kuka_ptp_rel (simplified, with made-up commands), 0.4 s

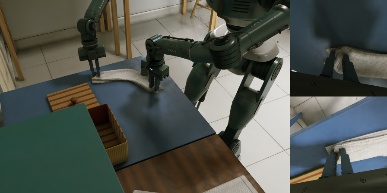R joints 76 64 -107 83 -75 49 -50, 474 -369 21, 13 29 -95, -87 50 4, 11. L joints 74 -10 -108 77 78 -70 96, 350 -134 18, 0 -3 -100, 7 -100 3, 18. Torso joints 395. Base. Camera 1057 572 865, -50 -54 -67, -73 69 -1

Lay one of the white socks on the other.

R: PTP_REL {A1 -0.43, A2 -1.17, A3 0.76, A4 -2.96, A5 1.60, A6 0.92, A7 -2.31}
R: GRIP(42.1)
L: PTP_REL {A1 0.30, A2 2.03, A3 -0.19, A4 2.67, A5 -0.56, A6 0.14, A7 0.71}
L: GRIP(43.2)
